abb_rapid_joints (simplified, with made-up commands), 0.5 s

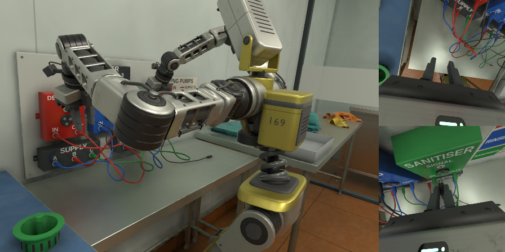R joints 142 -2 -136 94 116 -48 80, 505 -6 279, 49 -4 -87, -8 -100 0, 12. L joints 114 97 -92 109 -72 92 -161, 354 417 278, 26 -30 -92, 1 -95 31, 30. Torso joints 376. Base. Camera -264 831 460, 54 -81 -24, -82 -57 8
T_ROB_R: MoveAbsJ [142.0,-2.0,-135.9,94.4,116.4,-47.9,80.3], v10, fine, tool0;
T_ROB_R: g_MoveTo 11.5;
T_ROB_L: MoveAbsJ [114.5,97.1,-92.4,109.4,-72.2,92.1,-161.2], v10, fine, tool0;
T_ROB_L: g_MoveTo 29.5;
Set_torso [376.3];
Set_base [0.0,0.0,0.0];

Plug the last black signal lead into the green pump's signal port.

T_ROB_R: MoveAbsJ [139.0,0.6,-134.8,92.3,114.3,-49.4,78.0], v30, fine, tool0;
T_ROB_R: g_MoveTo 0.1;
T_ROB_L: MoveAbsJ [114.5,97.0,-92.4,109.4,-72.2,92.1,-161.1], v10, fine, tool0;
Set_base [0.3,0.0,0.0];
